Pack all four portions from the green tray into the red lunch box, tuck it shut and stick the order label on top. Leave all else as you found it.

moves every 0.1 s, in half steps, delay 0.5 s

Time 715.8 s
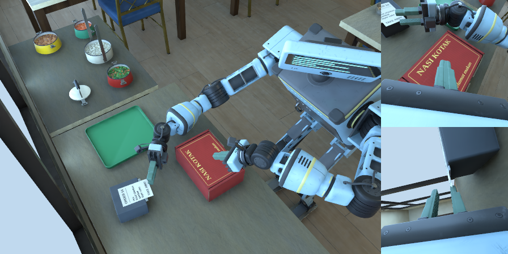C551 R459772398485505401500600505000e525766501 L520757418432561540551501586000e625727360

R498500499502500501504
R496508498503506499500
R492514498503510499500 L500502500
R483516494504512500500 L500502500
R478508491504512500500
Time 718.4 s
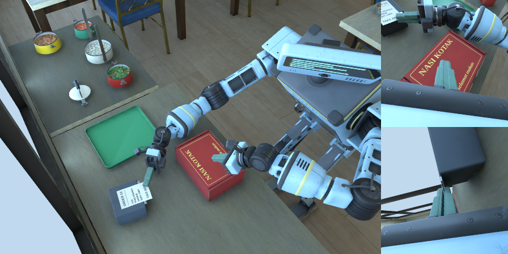C551 R455772398477508403502600507000e524767505 L519758418432561540551500586000e625727360

R498472499
R498452499
R500446500
R504436502
R511432505
R531438518499498502500
R555452530497494501500
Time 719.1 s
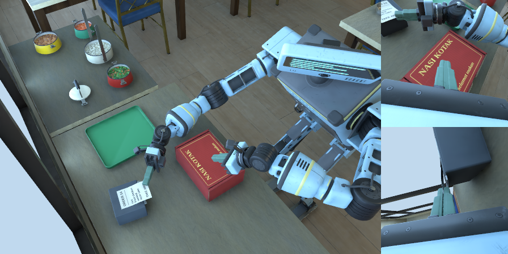C551 R455768398477508403502600508000e522765506 L519758418432561540551500586000e625727360

R570464544498492499500
R578468555498492499500
R581478565498494499500
R580490572498494499500
R572498567498492499500
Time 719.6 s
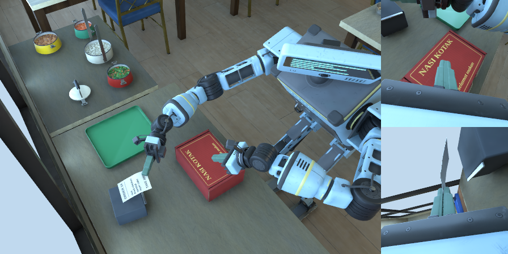C551 R460752401478508403501600508000e516758519 L519758417432561540551500586000e625727360

R562502555e504450573
R557504547500494500500e502432559
R563506549500492500500e509426554
R568514556498492499500
R576518563498492499500
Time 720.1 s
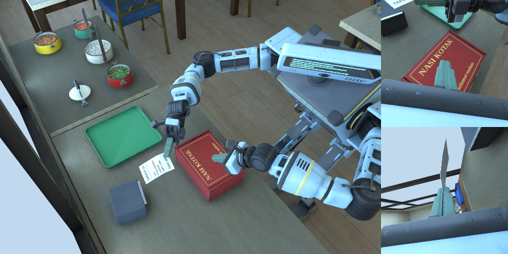C551 R481747417484506402502600506000e513748547 L519758418432561540551500586000e625727360

R582520564500492500500
R587518559500490500500e523484561
R589520558500490500500
R576518549500490500500
R543508526
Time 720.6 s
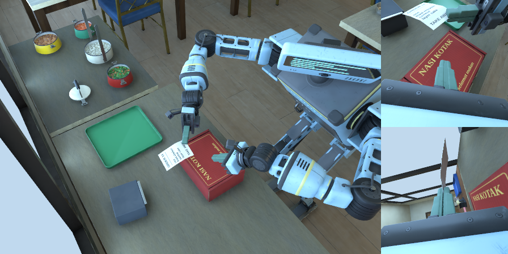C551 R497750432490505401502600505000e516735563 L519758418432561540551500586000e625727360

hold
hold
hold
hold
R504522502502500496500
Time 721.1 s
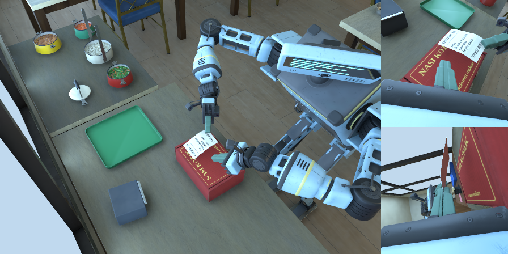C551 R517755447497505400502600505000e521734577 L519758418432561540551500586000e625727360

R508542502504500491500 L496502504
R510546503506500492500 L474508530
R507536504505500494500 L451516558
R506530505503500495500e499506497 L442522572
R506526505503500495500e499502497 L445526564500502500500
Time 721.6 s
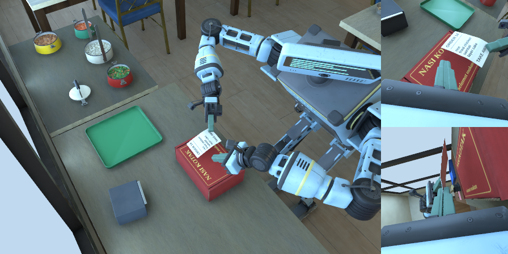C551 R518755447498505400502600505000e521735577 L519758418432561540551500586000e625727360

R505516503 L465534543
L484544519
L495538506
L499532502
L500524500
